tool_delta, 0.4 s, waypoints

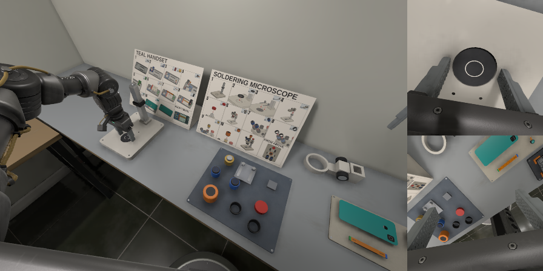R 447 254 211, 0 100 0, 55 0 -84, 110. L -362 592 524, 0 100 0, -87 -1 50, 69. Base. Head 7 48. Camera 1424, 0 75 66, 100 0 0

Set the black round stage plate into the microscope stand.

R500500500 L499496485500499501501
